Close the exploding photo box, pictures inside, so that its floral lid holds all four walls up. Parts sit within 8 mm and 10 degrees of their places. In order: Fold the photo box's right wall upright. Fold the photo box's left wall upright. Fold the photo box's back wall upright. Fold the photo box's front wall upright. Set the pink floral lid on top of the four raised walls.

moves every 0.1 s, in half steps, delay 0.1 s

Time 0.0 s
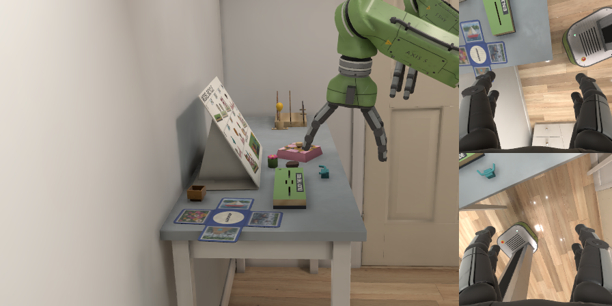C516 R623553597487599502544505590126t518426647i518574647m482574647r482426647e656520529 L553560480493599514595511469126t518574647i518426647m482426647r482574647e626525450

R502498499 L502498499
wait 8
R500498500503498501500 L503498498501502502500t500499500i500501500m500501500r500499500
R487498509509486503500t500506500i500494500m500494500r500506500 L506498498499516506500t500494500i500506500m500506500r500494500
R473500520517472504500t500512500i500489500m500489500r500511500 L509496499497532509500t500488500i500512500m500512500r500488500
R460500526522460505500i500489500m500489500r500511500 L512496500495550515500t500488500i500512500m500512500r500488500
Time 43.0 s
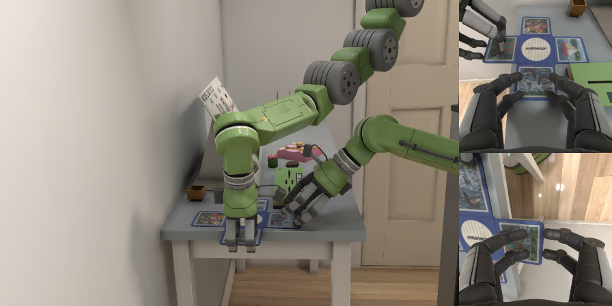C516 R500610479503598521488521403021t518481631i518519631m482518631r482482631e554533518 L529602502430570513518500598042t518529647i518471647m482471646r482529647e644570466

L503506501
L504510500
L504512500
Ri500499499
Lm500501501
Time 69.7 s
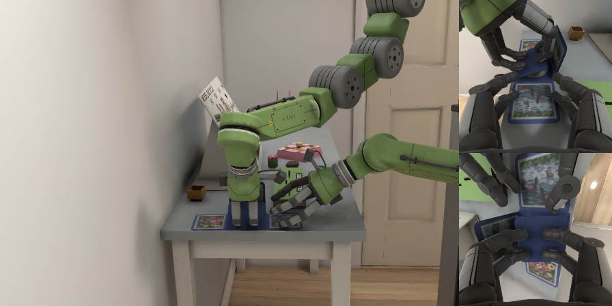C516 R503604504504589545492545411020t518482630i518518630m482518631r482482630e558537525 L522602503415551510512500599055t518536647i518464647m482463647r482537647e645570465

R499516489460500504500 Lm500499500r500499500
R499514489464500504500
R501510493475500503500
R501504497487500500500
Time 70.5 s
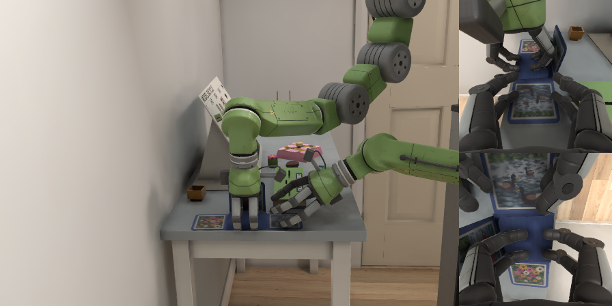C516 R502609500501599511491511401020t518482630i518518630m482518631r482482630e565548537 L522602504415551510512500599055t518536647i518464647m482463647r482537647e645570465

hold
Lm500501500
Lm500502501
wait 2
R503474501498500501500t500499501 Lm500502500r500498500
R501444502497500499500
R501434506 Lm500502500
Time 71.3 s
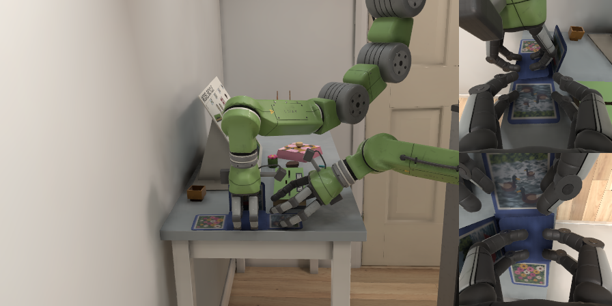C516 R502606500500599510491510401020t518482631i518518630m482518631r482482631e565548537 L522602503415551510512500599055t518536647i518464647m482463647r482537647e645570465

R501440513
R502458508500500500500 Lm500503500
R500472496t500500499 Lr500497500
R499492485
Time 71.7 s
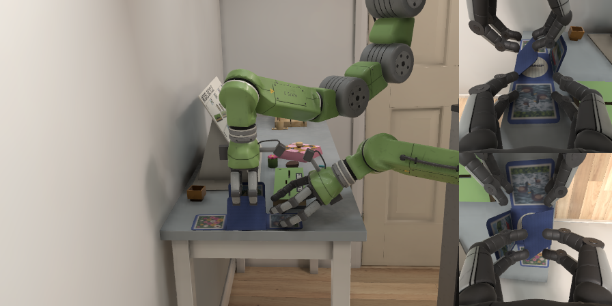C516 R502594501500600509491509401020t518482631i518518630m482518631r482482631e565544538 L522602504415551510512500599055t518536647i518464647m482463647r482537647e645570465

R498504477
R497508461
R498506453 Lm500504500
R499502465
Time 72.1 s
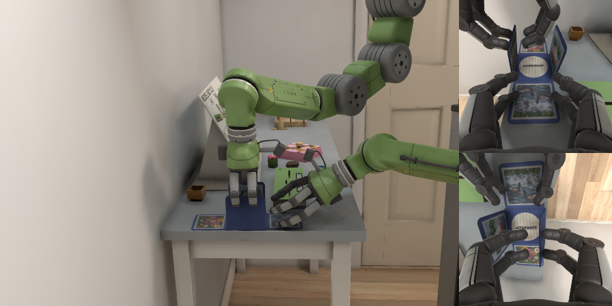C516 R502594496501600510491510401020t518482630i518518630m482518631r482482631e563542534 L522602504415551510512500599055t518536647i518464647m482463647r482537647e645570465

R499498485
R500486500 Lr500496500
R501476506 Lm500504500
R502464508
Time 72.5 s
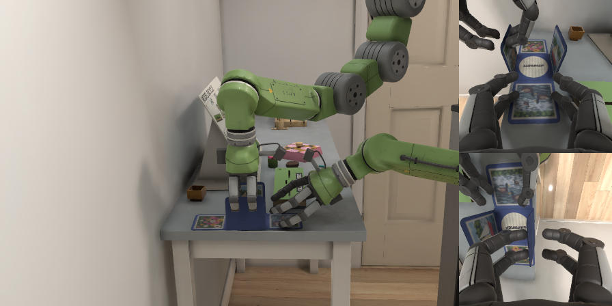C516 R501593491501600510491510401020t518482630i518518630m482518631r482482631e562541531 L522602503415551510512500599055t518536647i518464647m482463647r482537647e645570465

R499458507500498500500 Lr500496500
R491470509499484498500 L508510498m500505500
R482486513496470497500 L513510499
R478492515496464497500 L515510499r500496500
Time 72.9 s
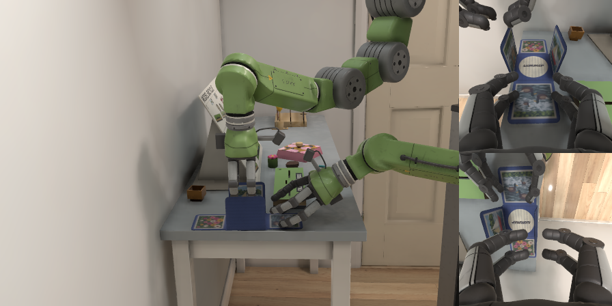C516 R501586493501600509496509400020t518482630i518518630m482518631r482482631e561538532 L522602503415551510512500599055t518536647i518464647m482464647r482536647e645570465

R478492515496464497500 L515508499
R478492515496464497500e486480507 L506496499r500498500e507500497
R478492515496464497500 L498480501r500499500e493500503
R478490515496464497500 L495468503m500500499r500501500
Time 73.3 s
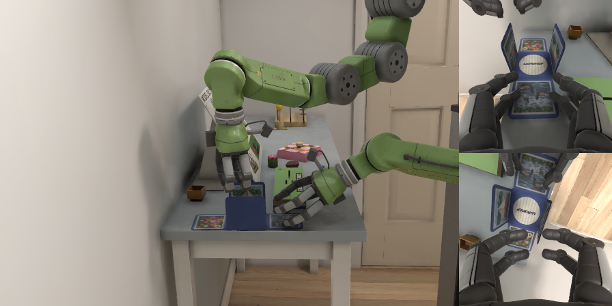C516 R495584496501600506524506403020t518482630i518518630m482518631r482482631e558535534 L524602503415552510512500599055t518536647i518464647m482467647r482533647e647570464

R478490515496464497500 L501470502m500497500r500502500
R480496514496464497500 L514486498498498492500r500503500
R478498515496464497500 L524496495499496485500
R478502515496466497500 L529500495499496483500
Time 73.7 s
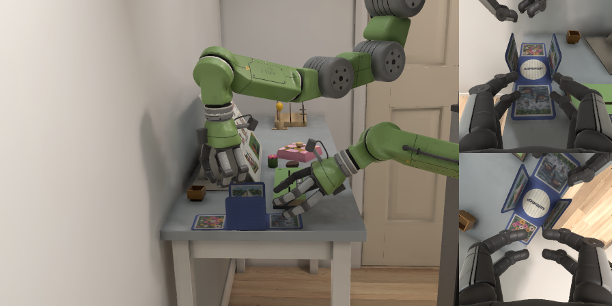C516 R490583499502600504550502413020t518482630i518518630m482518631r482482631e555531535 L524597503416554510511500599055t518536647i518464647m482466647r482534647e646570464

R478506515495466498500 L529502495499496483500m500499500
R478510515495464498500 L519510498499496487500
R478508515496464497500 L506514499
R478508515496464497500 L503516501500500500500
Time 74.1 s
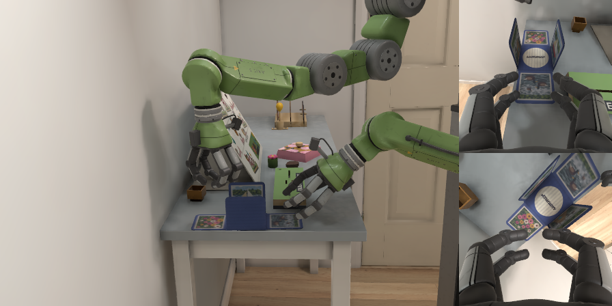C516 R485584502504600502571498430020t518482630i518518630m482518631r482482631e551529536 L530598502423563507508500600055t518536647i518464647m482465647r482536647e646569464

R479508512496464497500 L503516501
R480510514496464497500 L504512500
R480514514495464498500 L504508500
R485530511495464498500 L504508500
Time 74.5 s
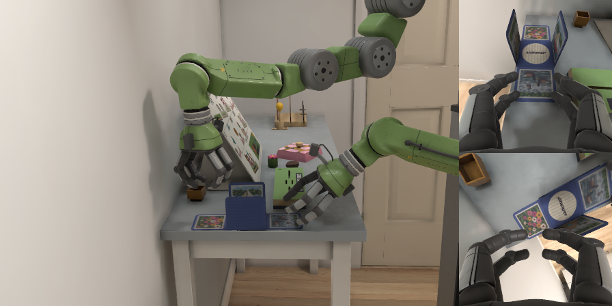C516 R480587505507600500588494453020t518482630i518518630m482518631r482482631e546526537 L530601502423564507508500600055t518536647i518464647m482464647r482536647e647569464

R488546508496464497500 L503508501
R490558507497464499500
R492558506496466500500
R495542504497476499500 L504506498
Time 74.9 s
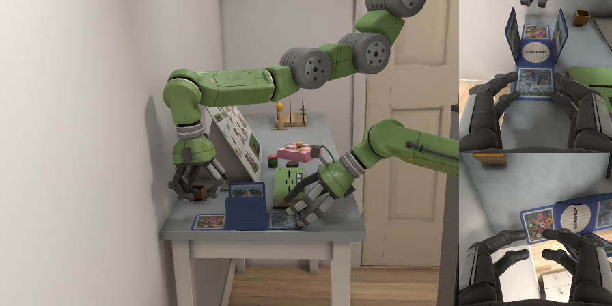C516 R477596507509600500597491479020t518482630i518518630m482518631r482482631e542526537 L530602502423563507508500600055t518536647i518464647m482464647r482535647e647569463

R496520502498488501500 Lr500501500
R498508501498496501500
hold
hold
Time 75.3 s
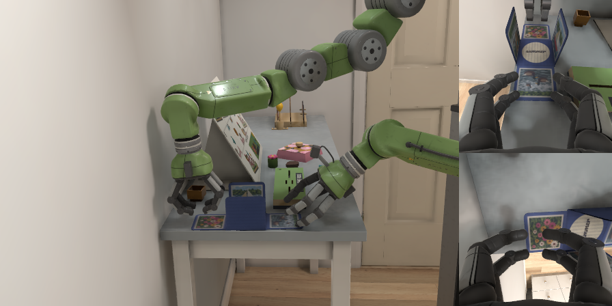C516 R476603507510599499599490491020t518482630i518518630m482518631r482482631e540527537 L530602502423563507508500600055t518536647i518464647m482464646r482536647e647569463

hold
Lr500501500
hold
R504498498
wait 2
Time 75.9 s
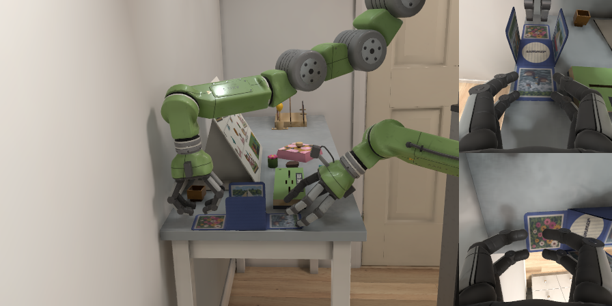C516 R476602507510600499599490491020t518482630i518518630m482518631r482482631e540527537 L530602502423563507508500600055t518536647i518464647m482464646r482536646e647569463

hold
R494522501500498500500 Lm500499500
R489542501
R492534502
R499518503 Lm500499501
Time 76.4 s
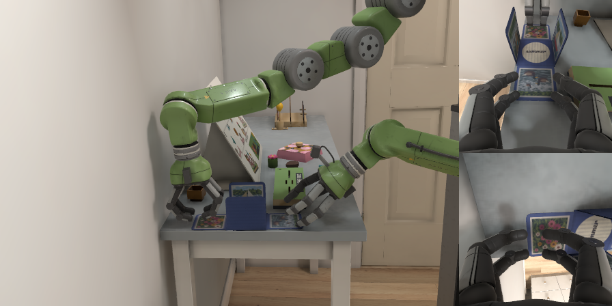C516 R474607507510599499599490492020t518482630i518518630m482518631r482482631e537526536 L530602502423563507508500600055t518536647i518464647m482464646r482536646e647569463

R501508502
R504504500
R509504500t500500501
R513504500
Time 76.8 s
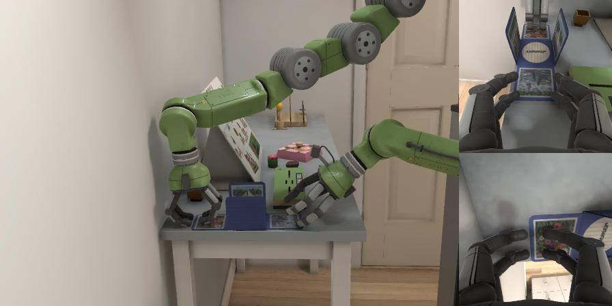C516 R474610507510600499599490492020t518482630i518518630m482518631r482482630e536526536 L530602502423563507509500600055t518536647i518464647m482464647r482536646e647569463

R518504500
R518504500
Lr500501501
Rt500502500 Lm500498500
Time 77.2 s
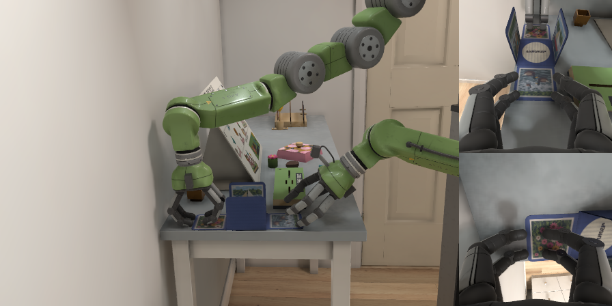C516 R475609507509600499599491492022t518480631i518518630m482518631r482480631e539528537 L530602502423563506508500600055t518536647i518464647m482464647r482536646e647569463

hold
Rt500503500r500503499
hold
Rt500504499
Rr500503499
R507502501
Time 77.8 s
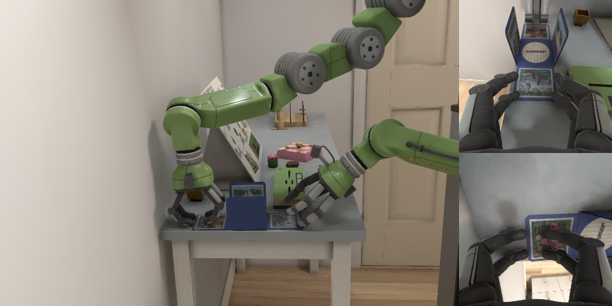C516 R475609507509600499599491492021t518481631i518518630m482518631r482481631e539528536 L530602502423563507509500600055t518536647i518464647m482464646r482536647e647569463

R504496503
R504494503 Lm500500501
R504492503500502500500
R503490501
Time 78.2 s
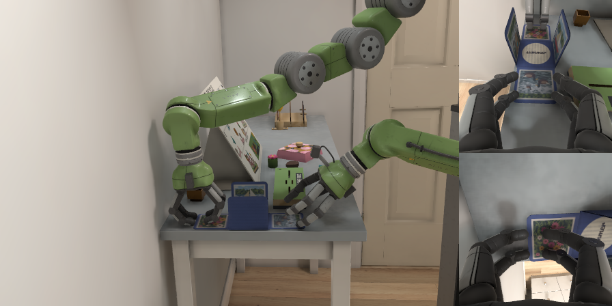C516 R476609507510600499599490492019t518483631i518518630m482518631r482483631e539528537 L530602502423563507509500600055t518536647i518464647m482463646r482537647e647569463

R504486500 Lm500501501r500499500
R504482500499500498500r500499500 Lm500501500
R504482500500500496500t500501499
R506482499500500496500 Lr500499499
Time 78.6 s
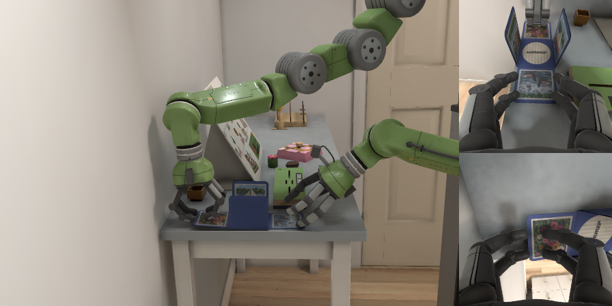C516 R476606507510600499599490491019t518483631i518518630m482518631r482483631e540528537 L530602502423563507508500600055t518536647i518464647m482463647r482537647e647569463

R509482500500500496500
R509482500500500496500
R509482500500500496500
R511482499499500494500t501502499
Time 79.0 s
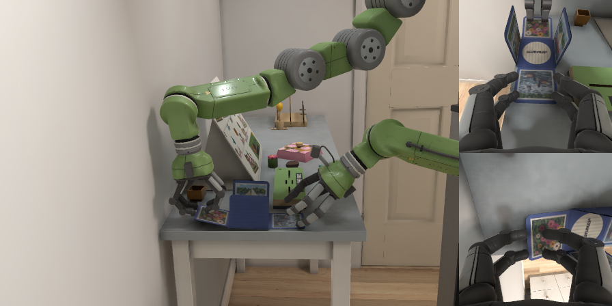C516 R477602507513599499599487491020t518482631i518518630m482518631r482481631e539526537 L530602502423563506508500600055t518536647i518464647m482463647r482537646e647569463

R513482499499500494500r500501500 Lm500502500r500498500
R513482500499500494500
R515482499499500494500e503500501
R515482499e505506502
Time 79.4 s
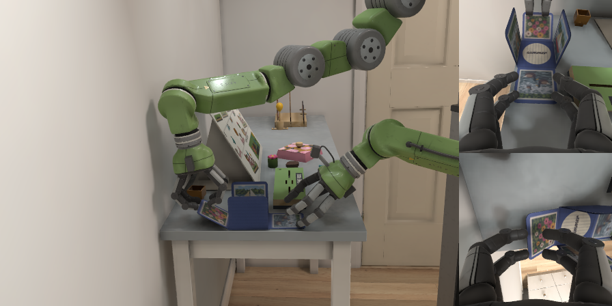C516 R479599507517598498598483491020t519482630i518518630m482518631r482482631e539524537 L530602502423563506508500600055t518536647i518464647m482463646r482537646e647569463

R517484499501500497500t499501499 Lr500498501
R518486500
R520486500t499501500
R520488500499500498500t500499501
